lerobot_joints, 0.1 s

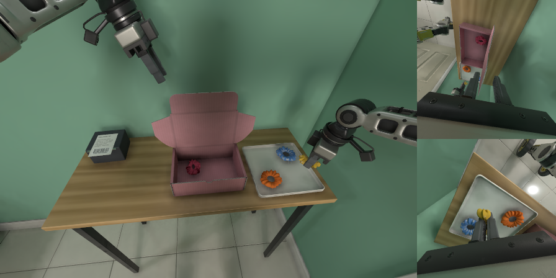R joints 67 73 -82 96 85 -69 -21, 433 -390 89, 10 9 -99, -69 72 0, 5. L joints 102 11 -83 43 110 -93 -57, 581 49 348, -1 -38 -93, 100 -4 0, 30. Torso joints 450. Base. Camera 122 -12 529, 73 -11 -68, -14 -99 0
{"right_j1.pos": 67.2, "right_j2.pos": 73.3, "right_j3.pos": -82.3, "right_j4.pos": 96.0, "right_j5.pos": 84.7, "right_j6.pos": -69.2, "right_j7.pos": -21.1, "right_grip.pos": 4, "left_j1.pos": 102.1, "left_j2.pos": 11.2, "left_j3.pos": -83.2, "left_j4.pos": 42.9, "left_j5.pos": 110.4, "left_j6.pos": -92.9, "left_j7.pos": -56.8, "left_grip.pos": 28, "t1.pos": 449.5, "forward.pos": 0.0, "left.pos": 0.0, "turn_left.pos": 0.0}

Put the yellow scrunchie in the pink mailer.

{"right_j1.pos": 67.2, "right_j2.pos": 72.8, "right_j3.pos": -82.2, "right_j4.pos": 96.3, "right_j5.pos": 84.4, "right_j6.pos": -69.3, "right_j7.pos": -19.9, "right_grip.pos": 6, "left_j1.pos": 102.1, "left_j2.pos": 11.2, "left_j3.pos": -83.2, "left_j4.pos": 42.9, "left_j5.pos": 110.4, "left_j6.pos": -92.9, "left_j7.pos": -56.9, "left_grip.pos": 28, "t1.pos": 449.5, "forward.pos": 0.0, "left.pos": 0.0, "turn_left.pos": 0.0}
